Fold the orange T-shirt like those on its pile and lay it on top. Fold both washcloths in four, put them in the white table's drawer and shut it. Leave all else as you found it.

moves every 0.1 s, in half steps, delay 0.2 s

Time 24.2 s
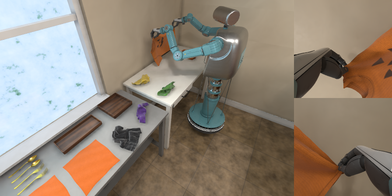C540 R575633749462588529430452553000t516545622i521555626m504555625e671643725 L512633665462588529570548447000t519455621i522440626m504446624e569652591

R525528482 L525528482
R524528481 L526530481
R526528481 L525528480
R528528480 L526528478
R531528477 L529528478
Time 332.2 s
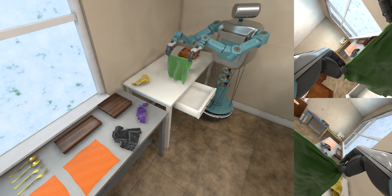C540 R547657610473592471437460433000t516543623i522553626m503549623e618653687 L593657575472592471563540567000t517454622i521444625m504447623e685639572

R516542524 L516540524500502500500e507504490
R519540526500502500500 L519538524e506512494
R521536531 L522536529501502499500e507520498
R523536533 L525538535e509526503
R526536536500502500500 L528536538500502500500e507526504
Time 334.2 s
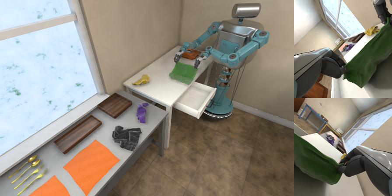C540 R576697648470592473433460438000t516543623i522553626m503549623e648680732 L622697613470592473567540562000t516454622i521444625m504447623e691660579

R529542542503502497500 L531542540503502497500e529548536
R529542539503502497500 L529542539503502497500e531546535
R528540538503502497500 L528538538e532542536
R526536536503502497500 L526536536501502499500e533538535
R523534533 L525534532503502497500e532532530
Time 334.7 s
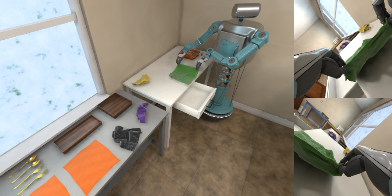C540 R584709659472593475431463439000t516543623i522553626m503549623e659681741 L630709624472593475569537562000t516454622i521444625m504447623e699674588

R522532529501502499500 L523532528503502497500e525524523
R518526525503502497500 L519524524e516516518
R515520519 L515520519501502499500e516514518
R509514514 L510514515e517514517
R504510510 L507510510e516512512
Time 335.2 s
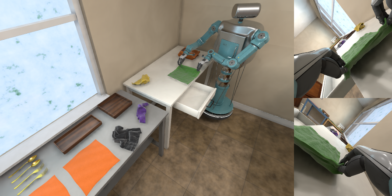C540 R590717667474594477429465439000t516543623i522553626m503549623e667680747 L636717632473594477571535561000t516454622i521444625m504447623e706681596

hold
R500502500
hold
R500500500
L501498499
R496494496 L497492494
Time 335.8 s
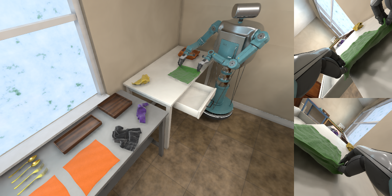C540 R591719669474594477429465439000t516543623i522553626m503549623e669679749 L637718634474594478571535561000t516454622i521444625m504447623e709684599

R490486488 L493484487
R484474476 L485472478499498501500
R478464468499498501500 L479460469
R471454458 L472448460499498501500
R465446453497498503500 L468440453497498503500e475476465
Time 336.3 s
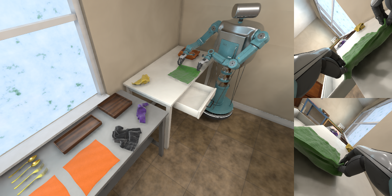C540 R589714665474594477429465439000t516543623i522553626m503549623e666680747 L635714631473594477571535561000t516454622i521444625m504447623e708683597

R462440447497498503500 L465434447497498503500e462460456
R462438444497498503500 L463430446497496503500e456446447
R460438443499496504500 L462428444e453432445
R460438443 L462430444499496501500e455424443
R462442444499498501500 L465436447e462424447
